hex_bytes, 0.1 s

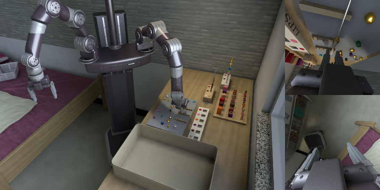R -556 651 900, 0 100 0, -97 0 -26, 94. L 227 902 1087, 26 82 52, -89 -1 45, 19. Base. Camera 951, -3 59 81, 100 4 0

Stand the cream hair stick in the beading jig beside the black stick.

8008008008008008000008267FA834800800800CB1800800800
